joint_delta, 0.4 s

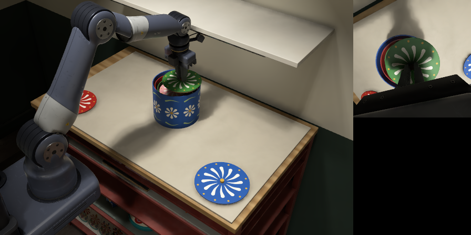R joints 7 42 63 1 69 -2, 621 -63 199, 11 0 -99, -9 -100 -1, 12. Torso joints 540. Base. Camera -368 -825 1038, 60 48 -64, 62 -78 0

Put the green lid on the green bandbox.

R468518513492472520494
